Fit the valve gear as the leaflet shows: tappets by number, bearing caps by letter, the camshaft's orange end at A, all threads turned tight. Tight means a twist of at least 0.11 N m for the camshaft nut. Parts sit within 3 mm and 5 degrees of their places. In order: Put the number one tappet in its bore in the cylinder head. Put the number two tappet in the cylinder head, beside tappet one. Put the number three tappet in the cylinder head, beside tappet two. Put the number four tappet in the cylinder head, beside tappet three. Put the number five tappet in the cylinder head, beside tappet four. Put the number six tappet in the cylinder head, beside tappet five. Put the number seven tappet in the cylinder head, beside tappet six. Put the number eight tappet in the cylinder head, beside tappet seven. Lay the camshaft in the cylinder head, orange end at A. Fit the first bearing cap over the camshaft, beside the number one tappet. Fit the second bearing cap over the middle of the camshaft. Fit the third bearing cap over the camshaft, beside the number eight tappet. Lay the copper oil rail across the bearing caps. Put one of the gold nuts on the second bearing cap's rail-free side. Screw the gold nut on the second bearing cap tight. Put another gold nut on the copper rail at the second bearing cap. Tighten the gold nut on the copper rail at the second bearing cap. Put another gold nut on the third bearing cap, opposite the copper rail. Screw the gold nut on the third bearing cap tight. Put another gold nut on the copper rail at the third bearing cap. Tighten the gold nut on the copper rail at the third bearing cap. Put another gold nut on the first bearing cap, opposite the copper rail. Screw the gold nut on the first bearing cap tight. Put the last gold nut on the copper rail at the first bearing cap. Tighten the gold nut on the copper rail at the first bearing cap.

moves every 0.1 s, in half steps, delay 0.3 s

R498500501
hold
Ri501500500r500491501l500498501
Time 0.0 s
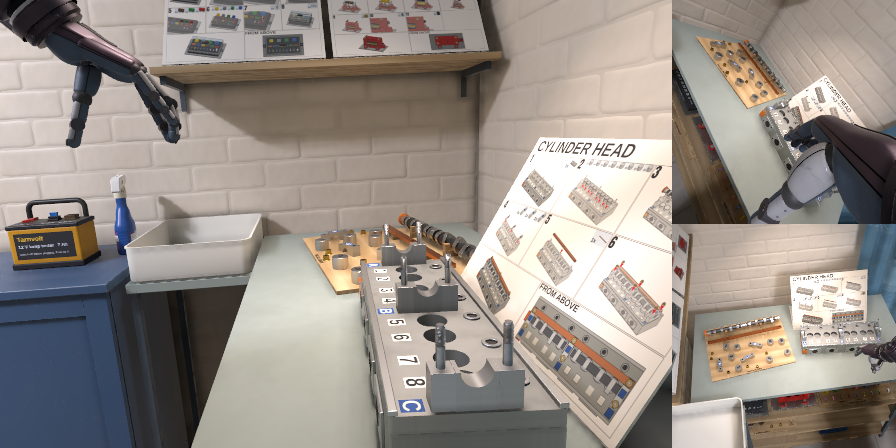C513 R442499375500600500586500550081t513490603i518589604m503590605r489590602l476588586e449422310

Rm501500500r500464495l502480506
Ri502500500m502500500r502446473l505455497
Rr502456456l506448473
Rl504466460
hold
Rl500500488
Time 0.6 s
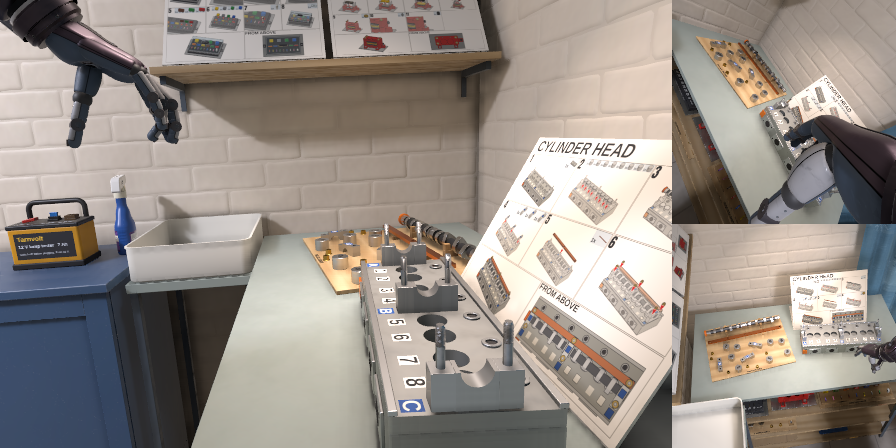C513 R442499375500600500586500550081t513490603i519589604m504590605r489554597l478566591e449423310

Rt500501500i500499500m500499500r500500495l500501495
R496488501t500512501i500485501m500488500
R496468501
R498466501t500514501i500487500m500488500
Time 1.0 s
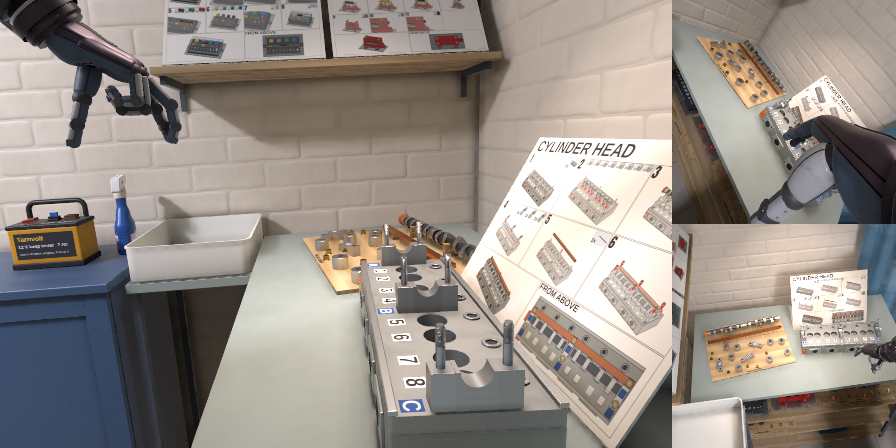C513 R442499375500600500586500550081t513489603i520589604m505590605r491533559l482532553e449423310

R498482501t500512500i500491500m500488500
R498496501t500506500i500495500m500490500
Rt500506500i500496500m500495500
Rt500505500i500498500
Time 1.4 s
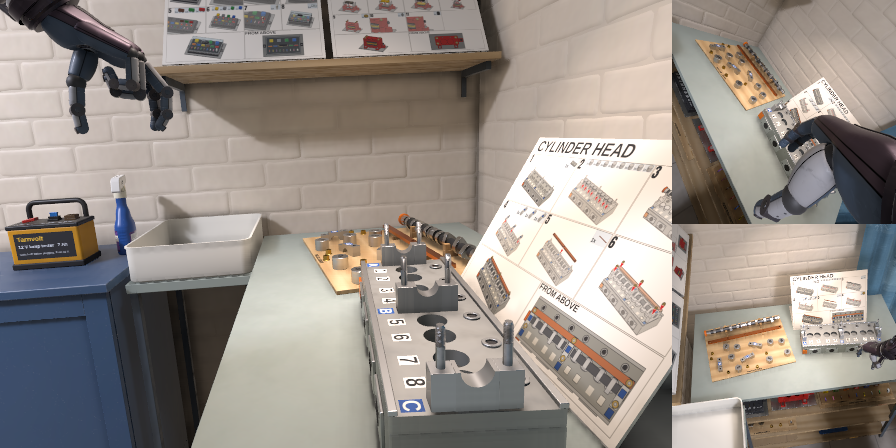C513 R442494375500600500586500550062t513501604i520574605m505578605r491533555l482533550e448421308

Rt501517498i500492499m500494498r500501498l501500499
Rt500505500i500497500m500496500r500501500l501500500
R497500503t500497500i500501500m500499500l500500501
R495500504r500500501l500500501
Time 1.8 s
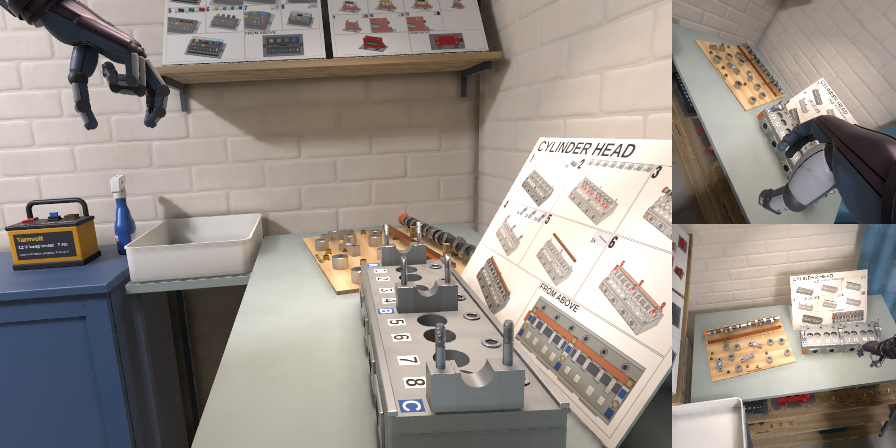C513 R442494375500600500586500550046t513510605i520568605m505569605r491533555l482533550e448421308

hold
Rm500501500
hold
hold
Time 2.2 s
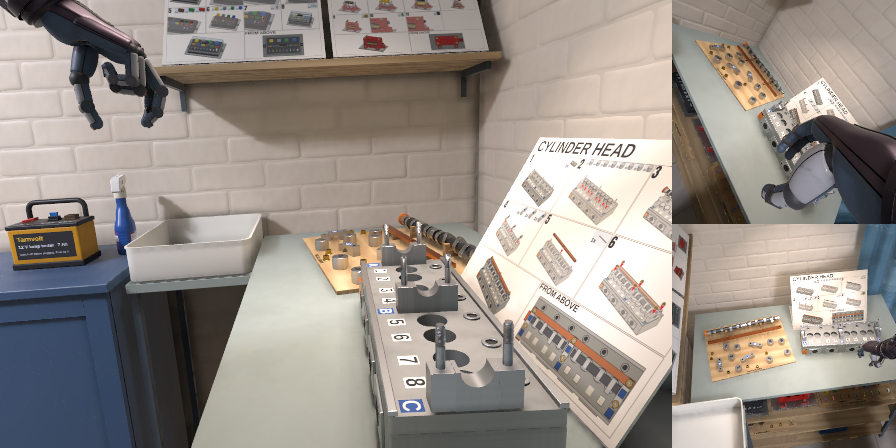C513 R442494375500600500586500550041t513513604i520567605m505567605r491534555l482533550e448421308

hold
B505503503
B512509508
B520515513
B528521517
B535526522
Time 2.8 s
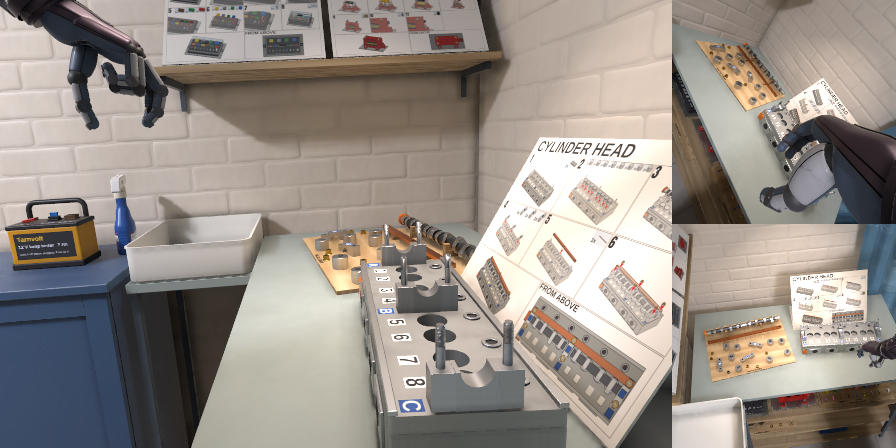C513 R441494376500600500586500551044t513511604i520567605m505567605r491534555l482533550e448421309

B540531526
B545535529
B548537531
B552540533
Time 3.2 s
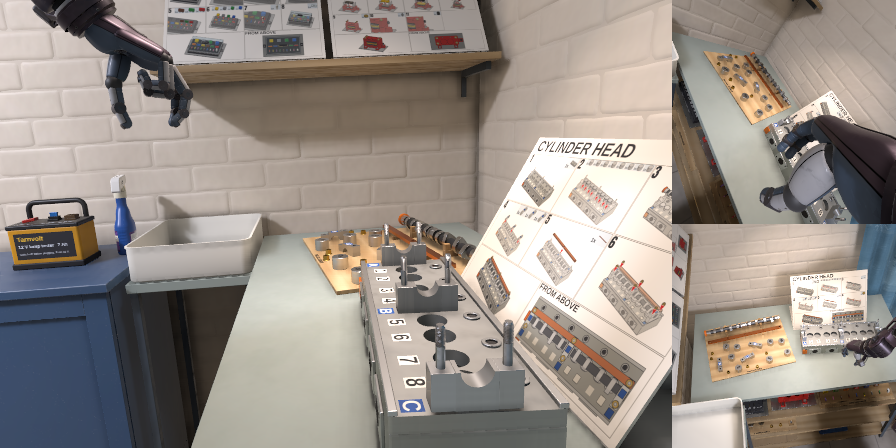C513 R444494394500600500584500555044t513511604i520567605m505567605r491534555l482533550e454420327

R500500503 B553541534
B554542535
B552541534
B551540533
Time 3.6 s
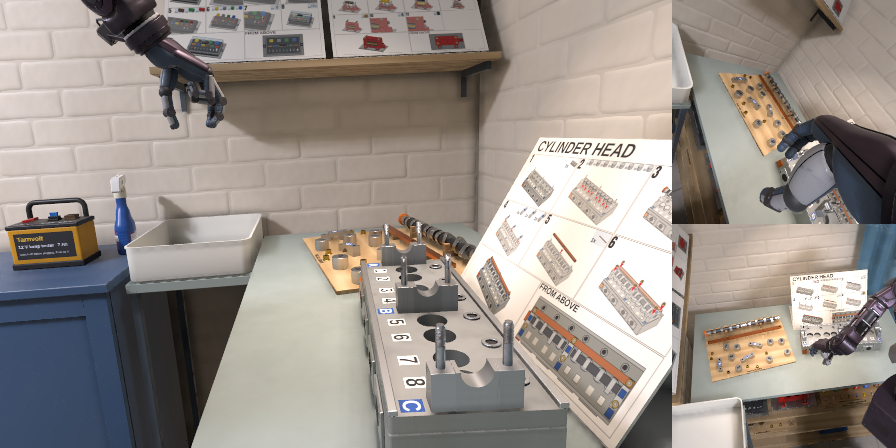C513 R447494426500600500578500563044t513511604i520567605m505567605r491534555l482533550e463420361

B547536531
B543533528
B538529524
B532524520
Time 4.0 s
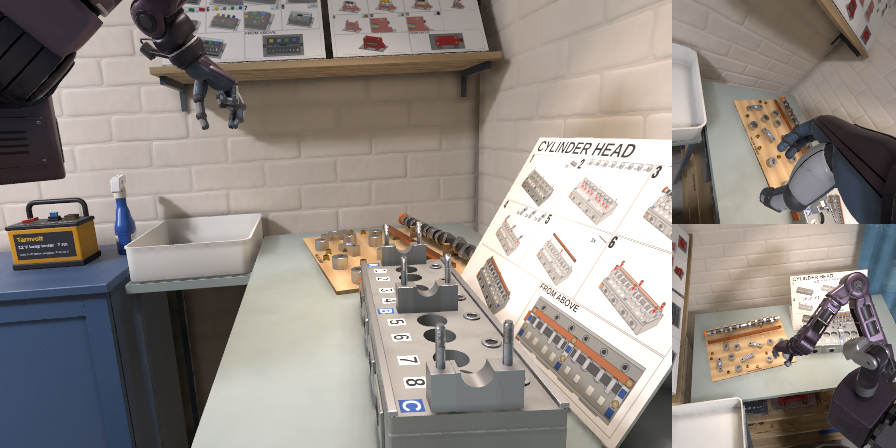C513 R446494463500600500571500570044t513511604i520567605m505567605r491534555l482533550e469421399

B524518516
B517513511
B509507505
hold
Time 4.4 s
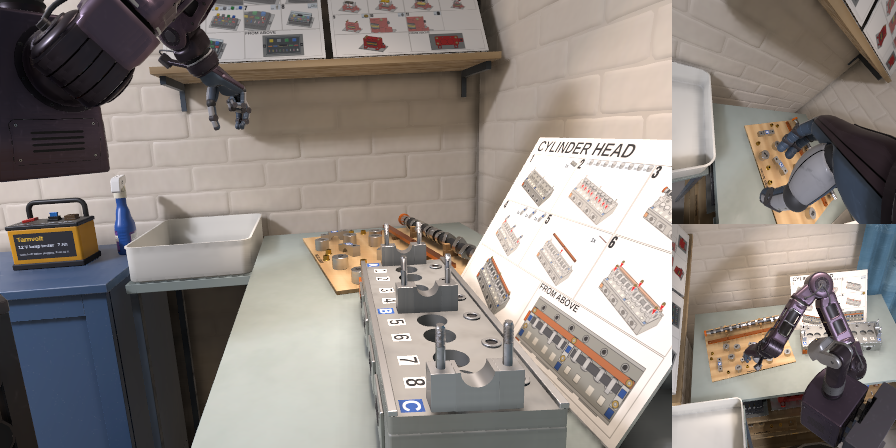C513 R443494489500600500566500575044t513511604i520567605m505567605r491534555l482533550e471420427

hold
hold
hold
hold
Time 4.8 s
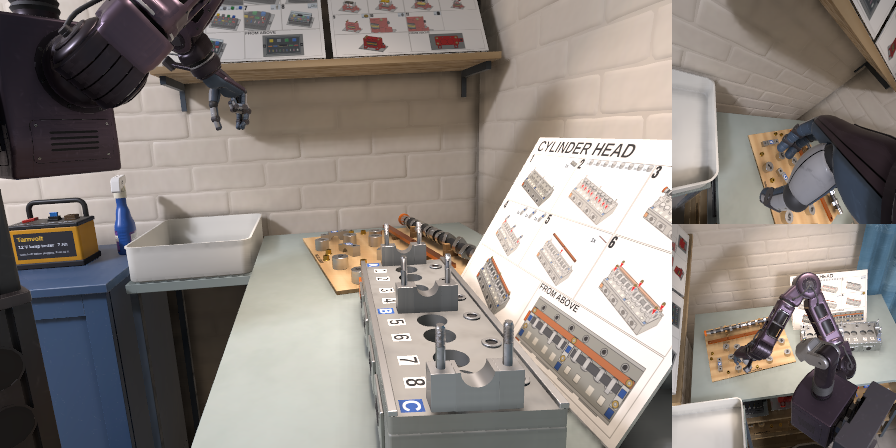C513 R442494496500600500564500577044t513511604i520567605m505567605r491534555l482533550e471420435

hold
hold
hold
R498500501
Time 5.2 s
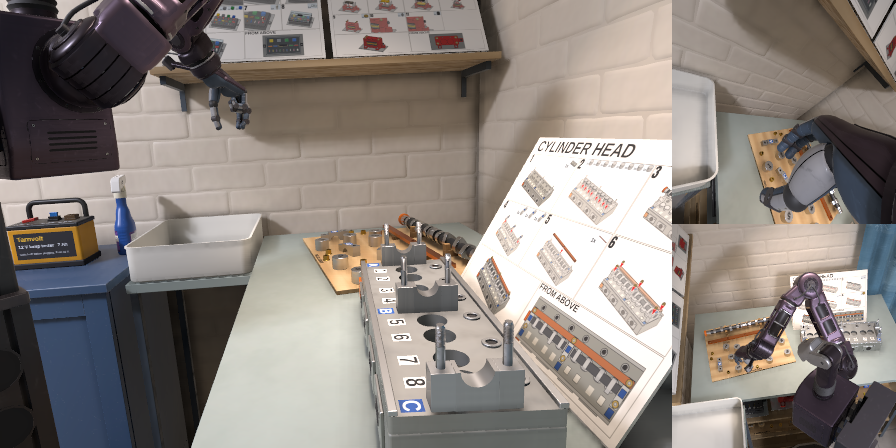C513 R442494496500600500564500577044t513511604i520567605m505567605r491534555l482533550e471421434

R500504510501498502500
R502510524502492506500e520524509
R509520539503488510500e534544513
R519530552505486512500e547564516
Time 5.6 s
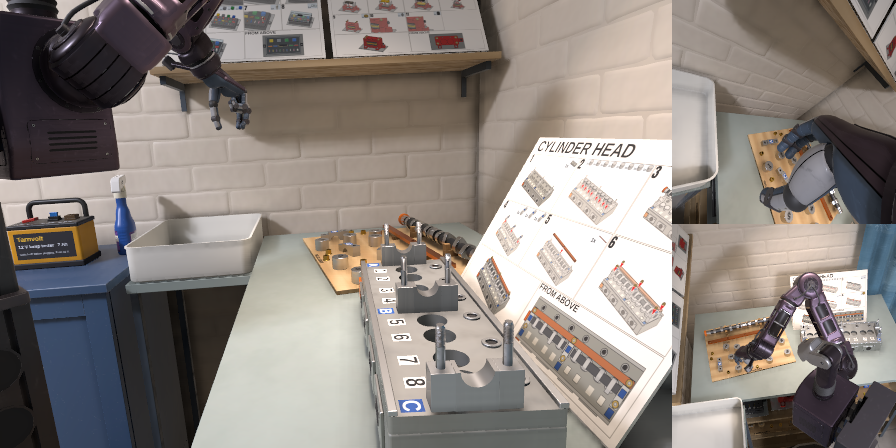C513 R442494496500600500564500577044t513511604i520567605m505567605r491534555l482533550e471421434

R532542561507484512500e554582515
R546558566509484511500e558598514
R561576561509486508500e559610506
R576594552508488504500e554624500
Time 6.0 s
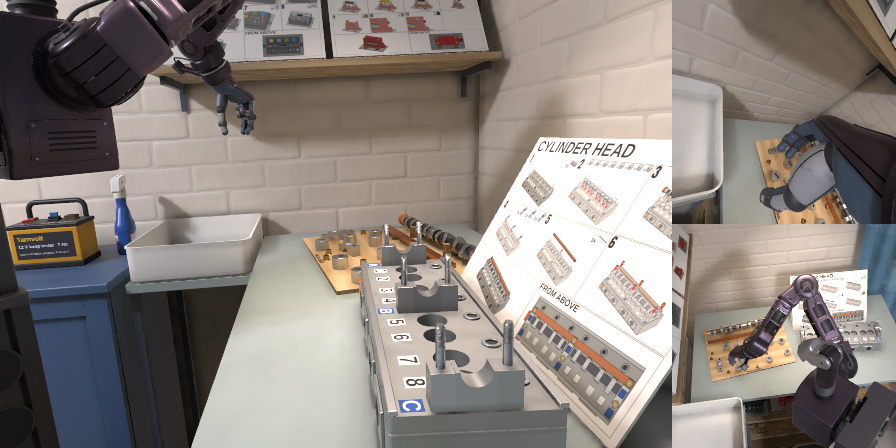C513 R444498503494600502558502581044t513511604i520567605m505567605r491534555l482533550e477429437

R587610537507490499500e547626488
R595624518503492495500e536622481
R595632500500492490500e528618472
R586628482496494485500
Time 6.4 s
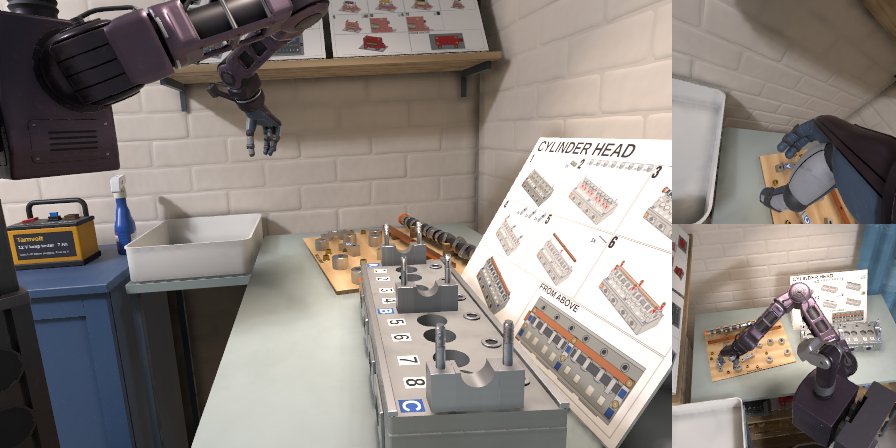C513 R456513516487599506549501587044t513511604i520567605m505567605r491534555l482533550e489451439

R576620469495496484500e512592467
R559600465494496487500e508578465
R543576467494496489500e504554471
R523544478496498493500e500530487
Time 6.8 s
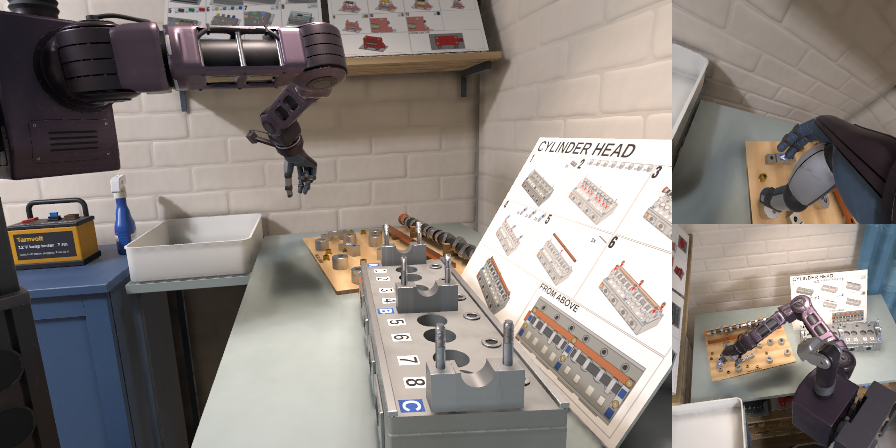C513 R476539517492600504544500590044t513511604i520567605m505567605r491534555l482533550e494473434

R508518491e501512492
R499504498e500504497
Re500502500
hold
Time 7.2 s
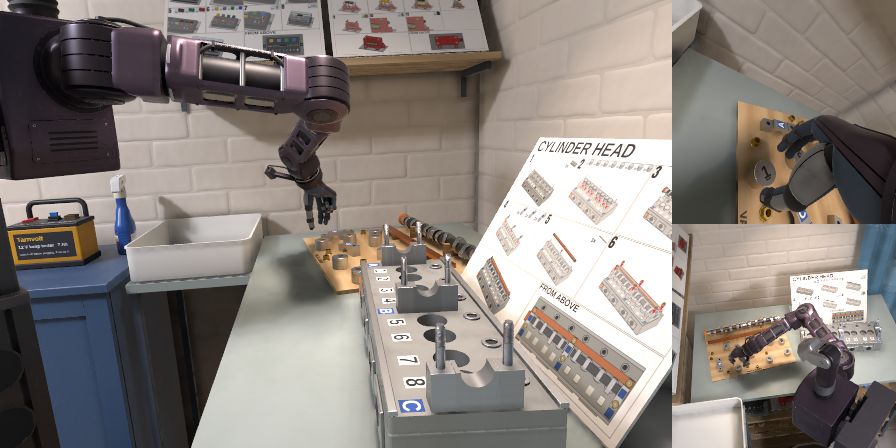C513 R486555510499600500542500591044t513511604i520567605m505567605r491534555l482533550e495485429

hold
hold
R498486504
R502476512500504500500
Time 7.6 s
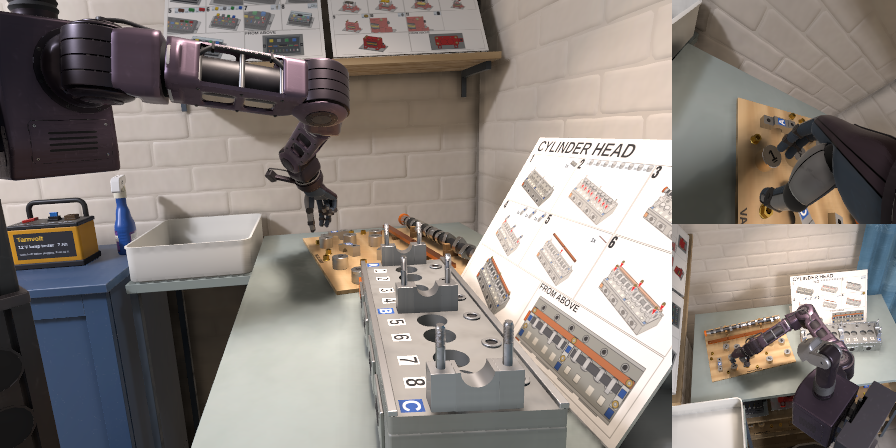C513 R486556510500600500542500591044t513511604i520567605m505567605r491534555l482533550e495486429

R507482531500514500500
R512498547500524500500
R512508550500528500500
R511510542500526500500
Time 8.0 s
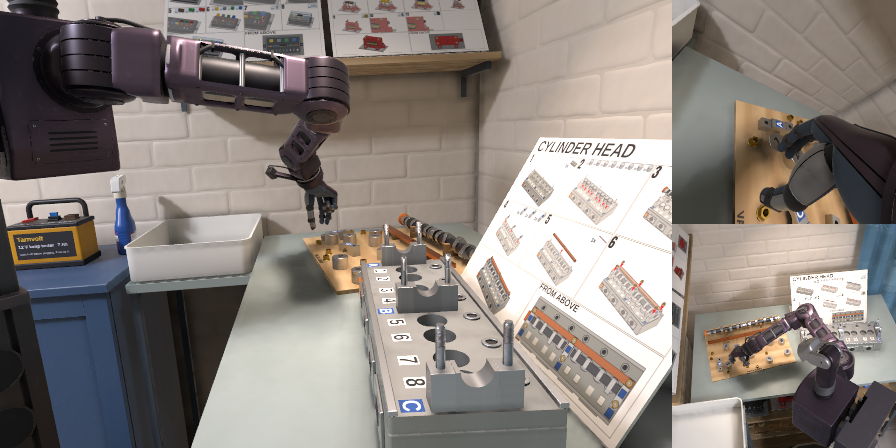C513 R487554511500600500543500590044t513511604i520567605m505567605r491534555l482533550e495485429

R507508531499520498500
R505504522500514497500
R502502512502508499500
hold
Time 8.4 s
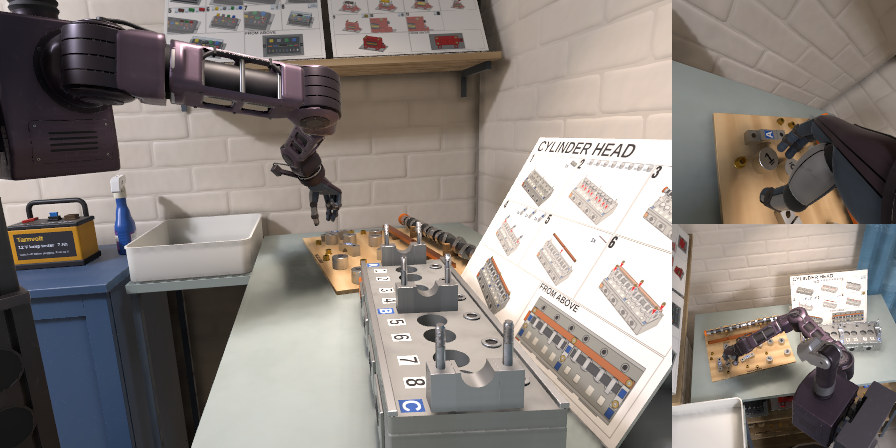C513 R489554520499600500558501581044t513511604i520567605m505567605r491534555l482533550e491487439

hold
R497498500
hold
R500502503
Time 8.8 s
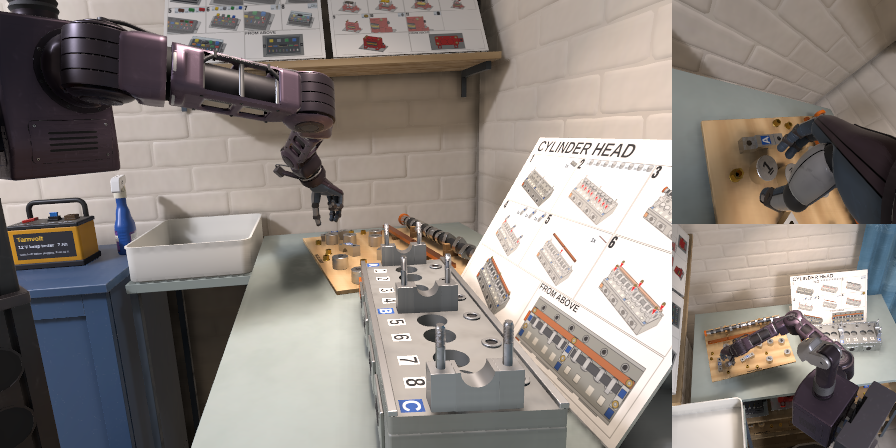C513 R491555523500600500564500577044t513511604i520567605m505567605r491534555l482533550e489488442

R504508507
R505512512
R506514513
R503516510
R501522504
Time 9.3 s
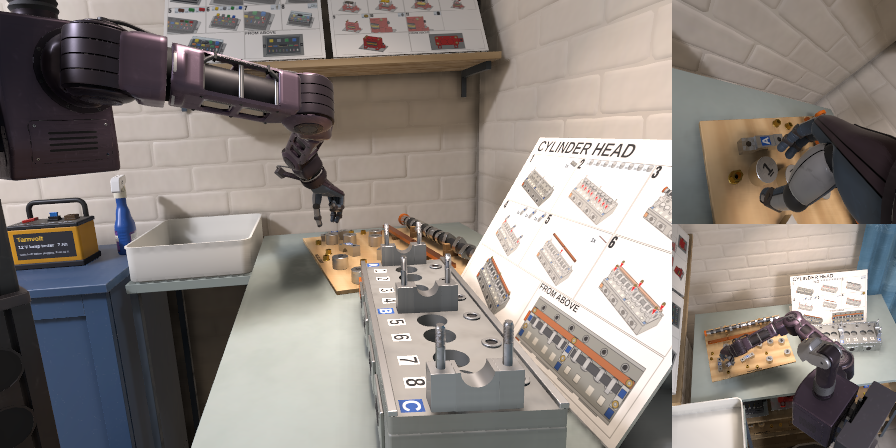C513 R491557524500600500564500577044t513511604i520567605m505567605r491534555l482533550e489489443

R498526501
R497528500e492512506
R497524500
R497516500
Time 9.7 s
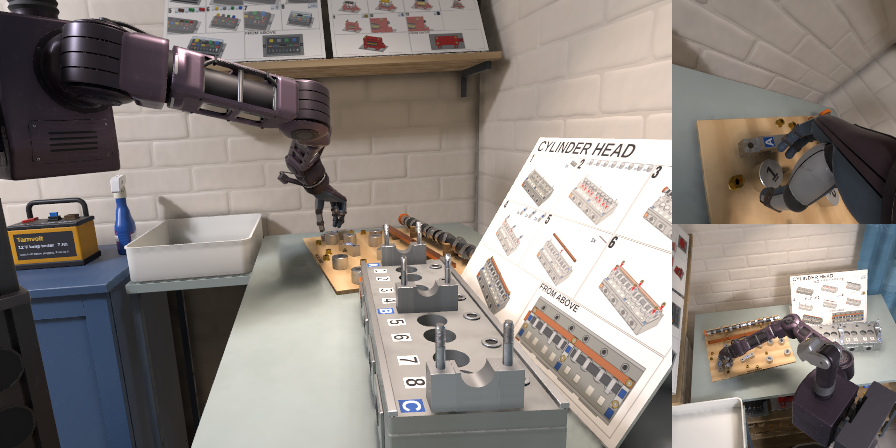C513 R492561526500600500564500577044t513511604i520567605m505567605r491534555l482533550e487491445

R497508500
hold
hold
hold
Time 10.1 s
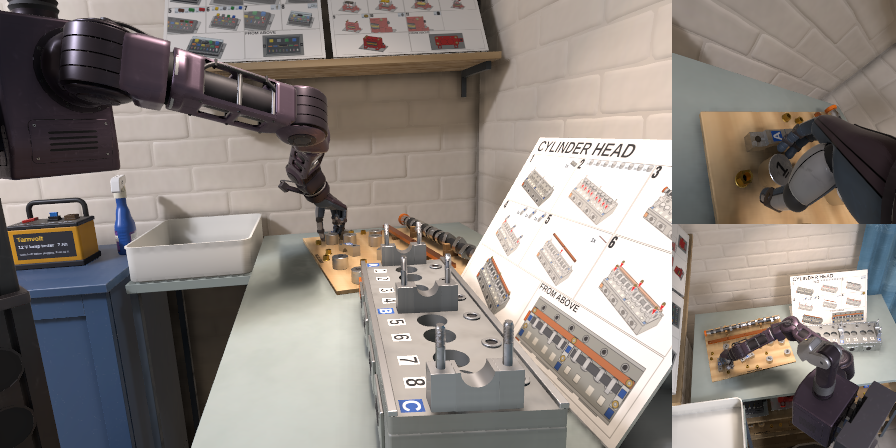C513 R492565526500600500564500577044t513511604i520567605m505567605r491534555l482533550e486494446

hold
Rt500505500i500495500m500495500
hold
Rt500505500i500495500m500495500
Rt500504500i500495500m500501500
Rt500504500i500495500m500501500
Rt500504500i500495500
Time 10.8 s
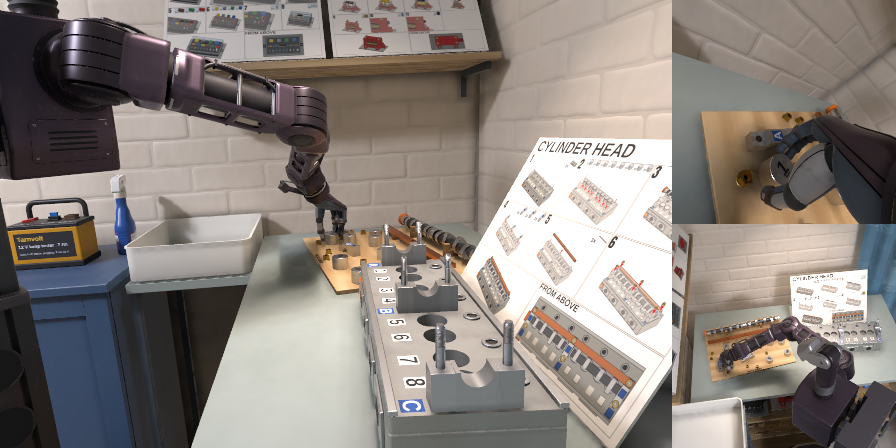C513 R492565526500600500564500577038t513514604i520564605m505564605r491534555l482533550e486494446

Rt500504500i501500500
Ri500498500m500498500
Rt500507498i499496499m500496499r500500498l500500498
Rt501512497i499492498m500494498
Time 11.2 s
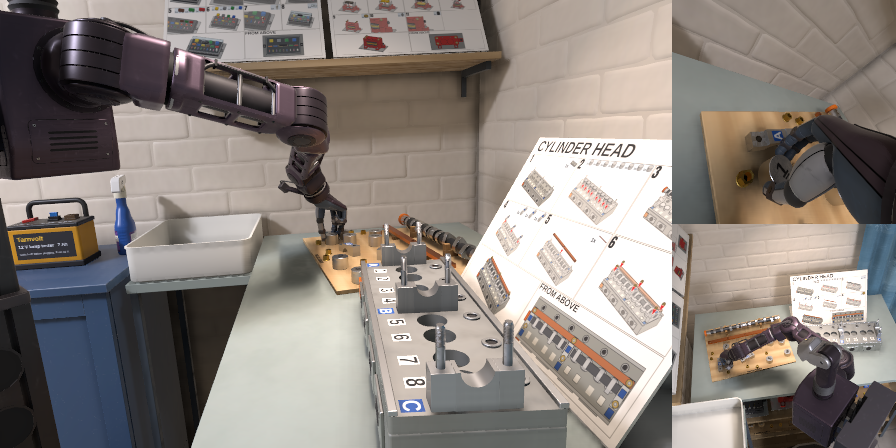C513 R492565526500600500564500577032t513518605i520560605m505564605r491534555l482533550e486494446

R500496500t501512497i499492498r500500497l501500498
R497480500t501513497i499491498m500494499l501501498
R497460500r500500498
R497436500r500500498l500500498
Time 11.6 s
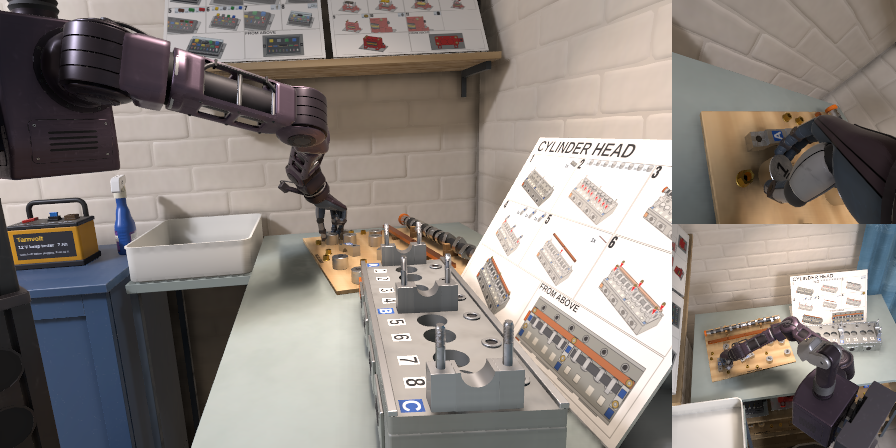C513 R492566526500600500564500577029t513520604i520559605m505563605r492534554l482533549e486494446

R497418500r500500498l500500498
R499402496t502514496m500494498r500500498e518438490
R503392487499504498500r500500498l500500498
R514398463499512498500r500501498
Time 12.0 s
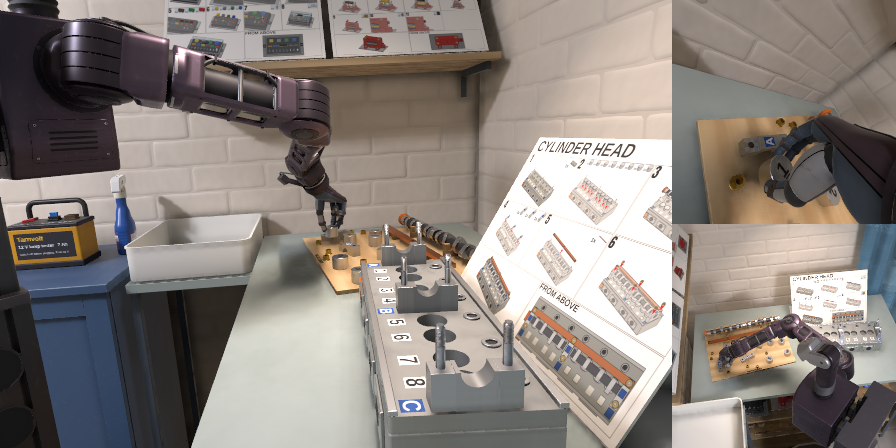C513 R492558526500600500564500577028t513520604i520558605m505562605r492534552l482534547e487490445

R522416438498518501500t501514497r500501498l500501498
R533446414498520501500
R540470400500520500500e531480412
R542486393500522500500e526486406
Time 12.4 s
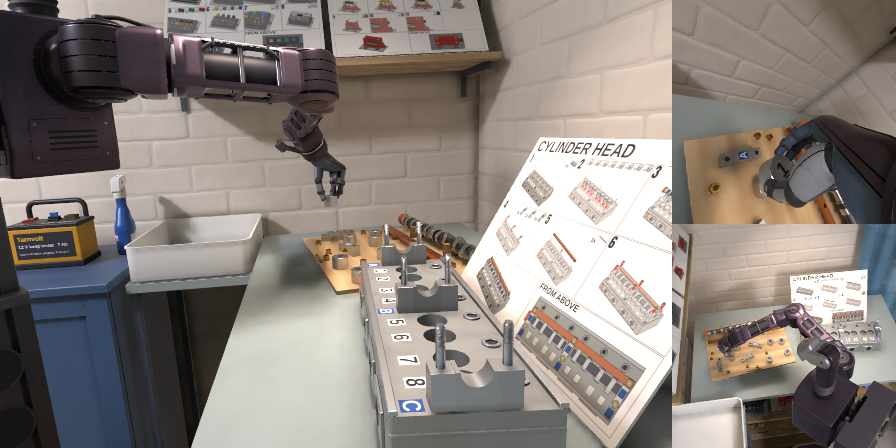C513 R494538523501600500566499575028t513520604i520558605m505562605r492534549l482534544e492478440

R542492391498522501500r500501499
R541494392498522501500
R541494392498522501500
R542492391499522498500
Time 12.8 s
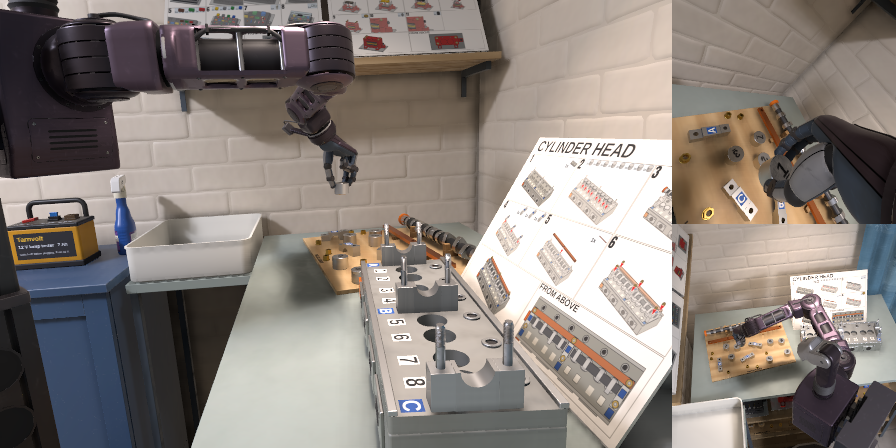C513 R502530504500600501577499564028t513520604i520558605m505562605r492535548l482535543e498473422

R543492392499522498500
R542492393498520501500
R541492392498520501500
R541492392500522500500
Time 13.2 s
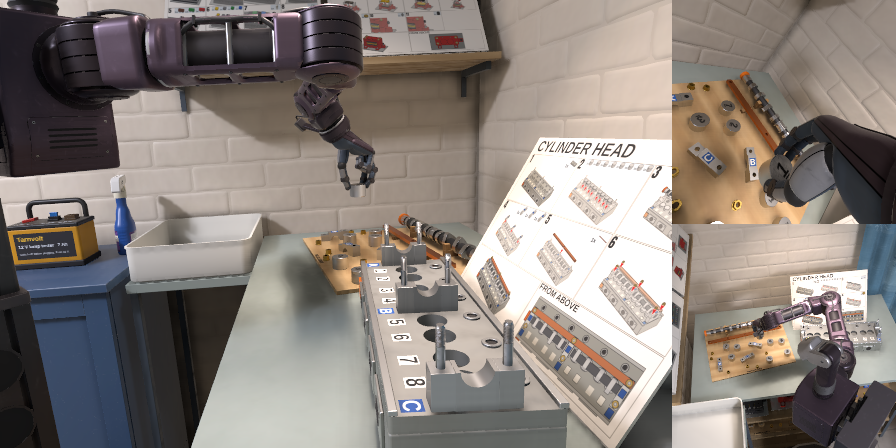C513 R511529481500600501586500552028t513520604i520558605m505562605r492535547l482535543e500473402

R540492395500522500500
R540494395500522500500
R542500396497520500500
R538522407497520500500
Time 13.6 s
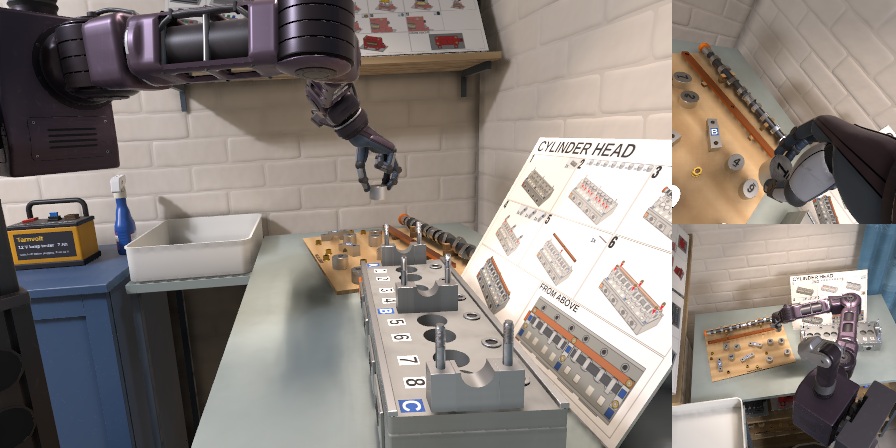C513 R520527459500600501592500538028t513520604i520558605m505562605r492535547l482535543e496473382

R529546425500518500500
R518564452500512500500
R508570475
R503572487
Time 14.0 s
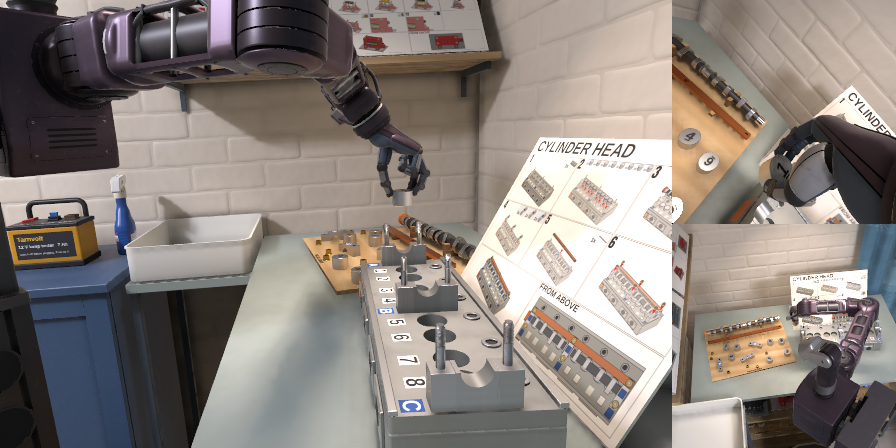C513 R529528438500600500597500524028t513520604i520558605m505562605r492535547l482535543e489474366

R504562492t497515496i498489497m500499500r500501500
R501546494
R499532498
R497518500
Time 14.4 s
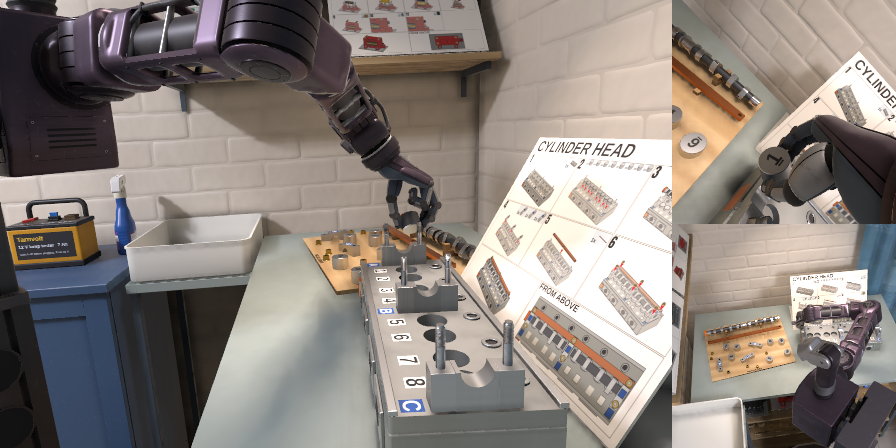C513 R531541432500600501598500519029t516519605i521560606m505559604r492535547l482535543e488476365

hold
hold
R497502500
hold
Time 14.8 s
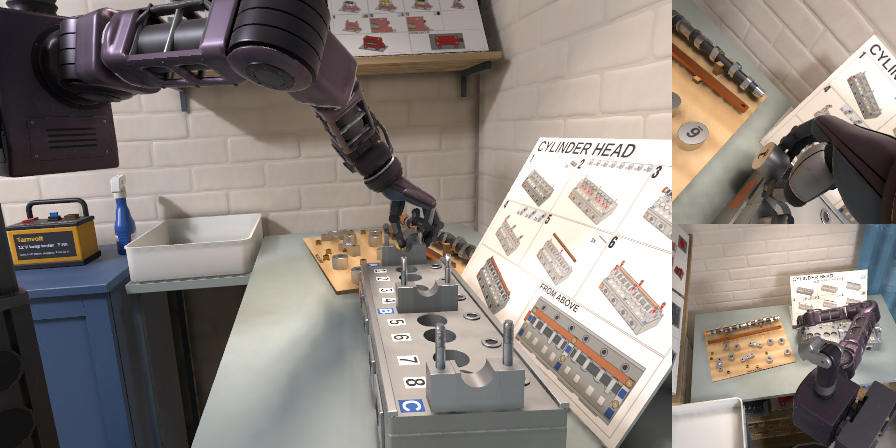C513 R531548431500600501598500519028t514520604i521561605m505560604r492536547l482535543e489477367

R497500503
R497498505
R498496510
R497490515
R498484523
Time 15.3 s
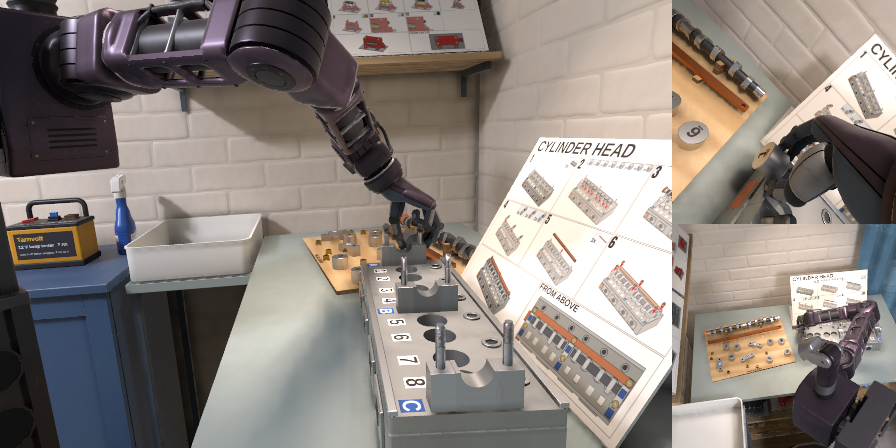C513 R531549431500600500598500519028t513520604i521562605m505560604r492536547l482535543e489477367

R497476531
R496468539
R495474541t503513497i499489498m500496499
R499482524t504508499i499492499m500499500
